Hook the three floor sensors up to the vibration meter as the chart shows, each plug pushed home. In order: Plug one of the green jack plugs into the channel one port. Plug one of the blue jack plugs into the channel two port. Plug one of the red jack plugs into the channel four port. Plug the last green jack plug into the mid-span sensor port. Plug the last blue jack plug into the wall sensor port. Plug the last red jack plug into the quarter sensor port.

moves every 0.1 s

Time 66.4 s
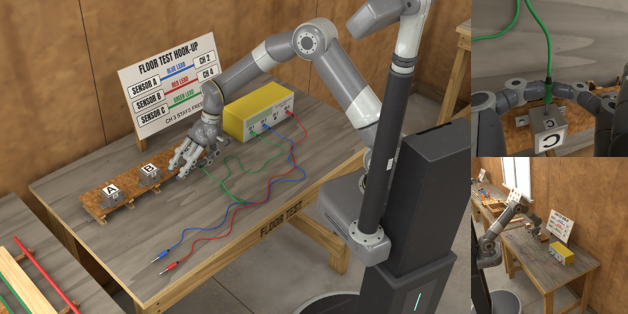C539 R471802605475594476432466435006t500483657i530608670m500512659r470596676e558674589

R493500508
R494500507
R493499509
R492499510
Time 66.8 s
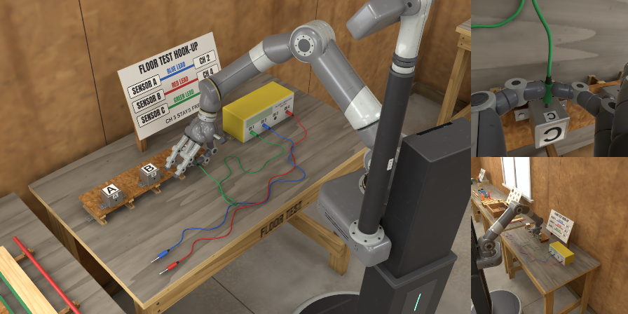C539 R468802608476594476432466436005t500483657i530608670m500512659r470596676e556677590

R492499509
R491499510501501501500
R491499510
R492499509
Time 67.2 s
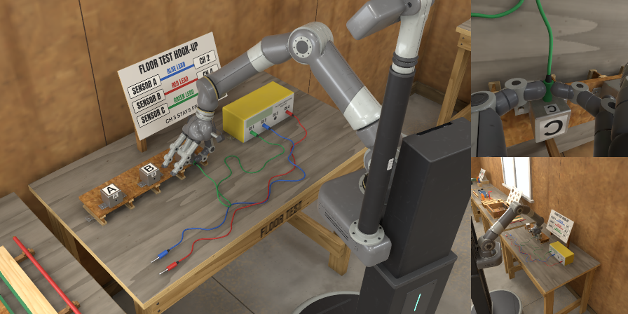C539 R466802610475594477431466436005t500483657i530608670m500511659r470596676e555678591

R497500504
R500500500
R501500499
hold
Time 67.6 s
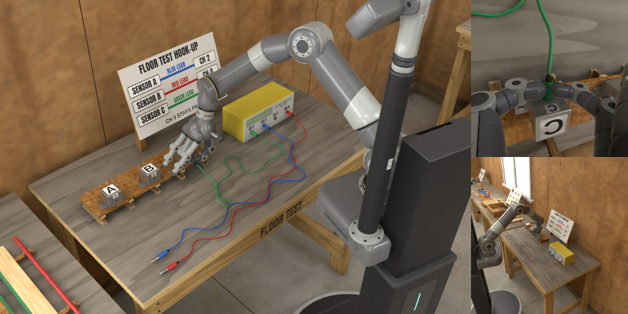C539 R466802610475594477431466436005t500483657i530608670m500512659r470596676e555678591

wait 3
R500501498
hold
hold
Rt500508496m500486492r500499500
Rt500501500m500498500r500499500
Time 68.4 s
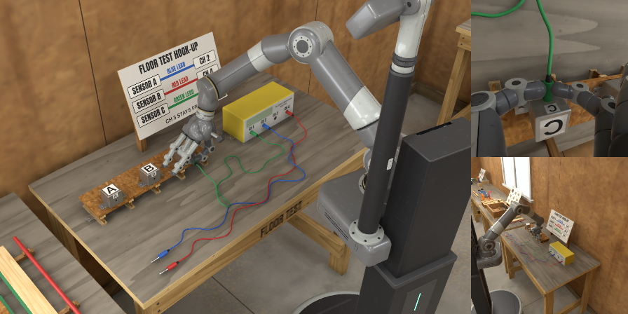C539 R466802610475594477431466436005t500483657i530608670m500512659r470595676e555678591

Rt500499500m500501500r500501500
Rt500497500m500503500r500501500
Rt500496500m500504500
Rt500494500i500504497m500507500r500506497
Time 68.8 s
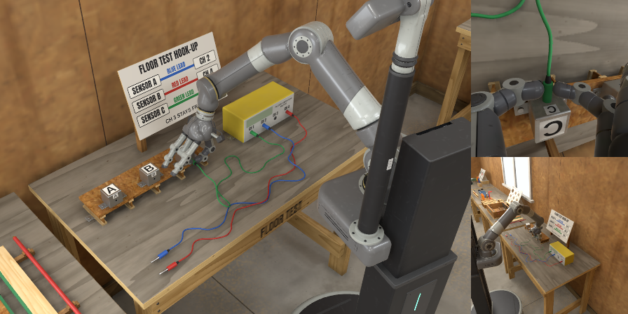C539 R466802610475594477431466436012t500480657i530608670m500515660r470596676e555678591

Rt500494501i500508495m500507500r500516491
Ri500506495m500505500r500521487
Rt500500501i500511491r500519487
Ri500511491r500512491
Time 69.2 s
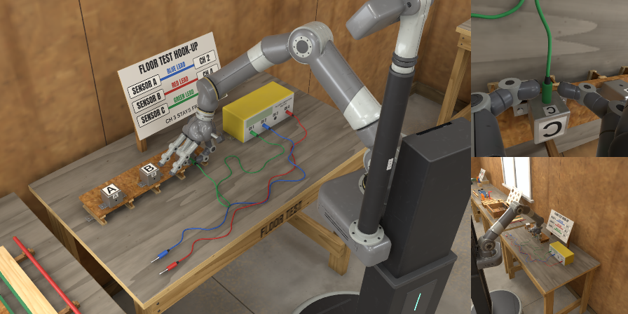C539 R466802610475594477431466436022t500476658i530616664m500521660r470617663e555678591

R503493501500499500500t500498500i500510492m500504500r500509493
R508481501
R508475495501496499500m500503500r500503497e508485488
R503478483502489498500e501488485
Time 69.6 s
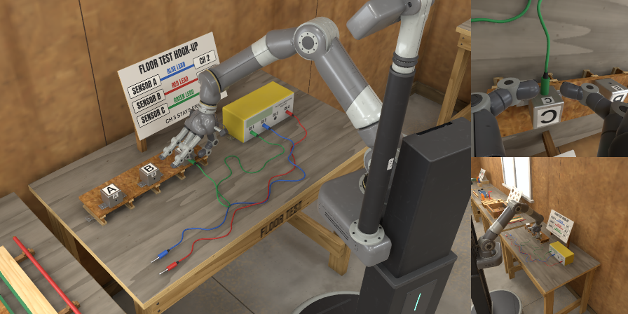C539 R469794608476594477435467432027t500474658i530624658m500524660r470622659e558674589

R496486469502482497500i500501499r500503497e495494486
R490492458503476497500e488499484
R487495451505471497500
R486495447506469497500
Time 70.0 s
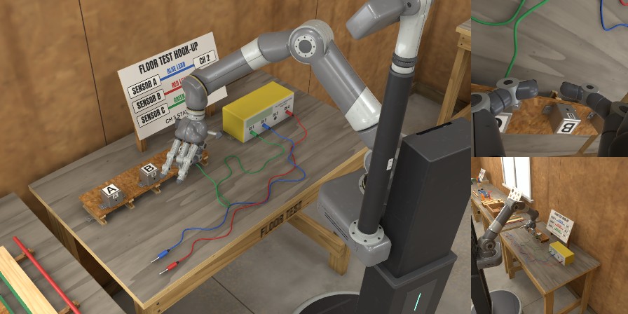C539 R465790589489597476465474410027t500473658i530625657m500524660r470622659e554672581

R486497446506469497500r500504496
R486498446506469498500
R486499446506469499500
R486500445506469500500
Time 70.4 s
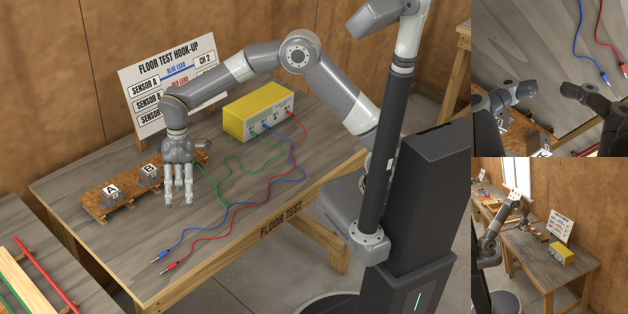C539 R459790565502599484511483402028t500473658i530625657m500524660r470622659e546674571

R487502445506469501500
R487505445506470502500
R487509446506470503500
R488514446505469503500
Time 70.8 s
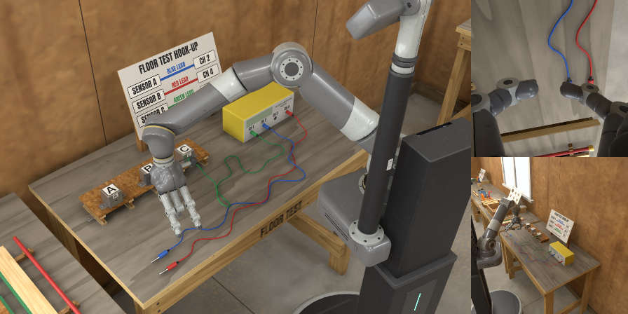C539 R454793541504600494556493417028t500473658i530625657m500524660r470622659e538677560

R488517449504471504500
R490519455503475504500
R493521467503481503500
R496525481501489502500
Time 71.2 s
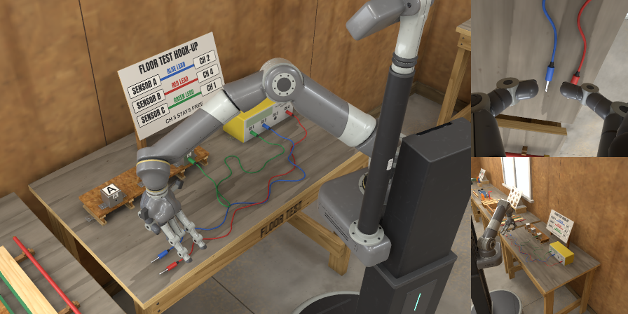C539 R449802524501600500581499441028t500473658i530625657m500524660r470622659e532684551

R498522492500496502500
R500511498500499501500
R501502500
hold
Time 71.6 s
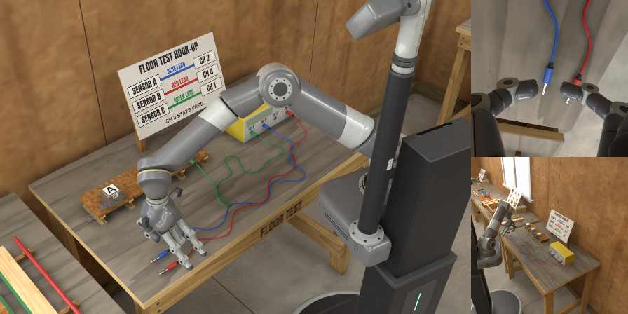C539 R449807522500600500582500443028t500473658i530625657m500524660r470622659e529687550

hold
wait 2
R500499501
hold
hold
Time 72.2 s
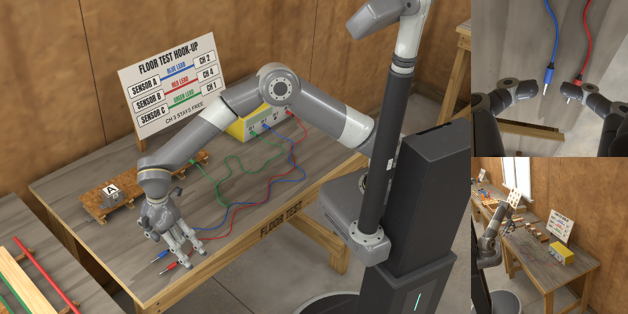C539 R449806523500600500582500443028t500473658i530625657m500524660r470622659e530686550

hold
R501507500500507500500
R502514500500513500500
R502521500500512500500
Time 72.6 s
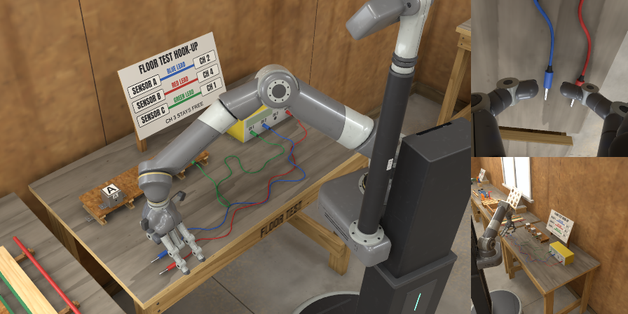C539 R450811523500600500574500433028t500473658i530625657m500524660r470622659e529688550

R501523500500508501500t500504500m500496500r500503498
R501521500t500505500m500495500e495508496
R501515501
R500507500t500504500m500495500
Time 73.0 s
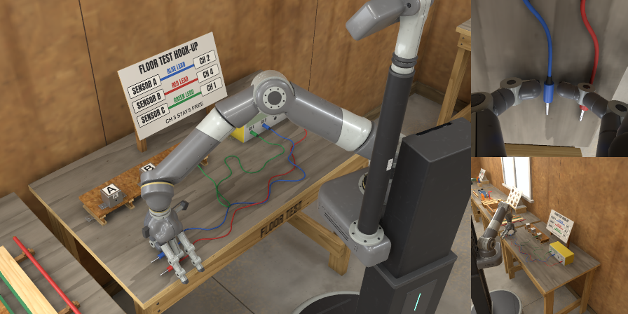C539 R450819523500600500571500430019t500478658i530625657m500519660r470624657e526691548

R501503500500500500500m500496500
Rt500503500m500495500
Rt500503500m500495500
R500500500t500504500m500496500
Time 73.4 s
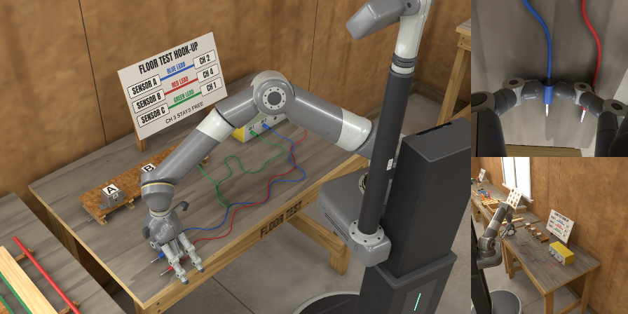C539 R450819523500600500571500430011t500480658i530625657m500514660r470625657e526692548

Rt500504500m500499500
Rt500502499i500499501m500496498r500499501
Rt500507495i500494505m500486492r500494505
R500499500t500513491i500493506m500477484r500493506
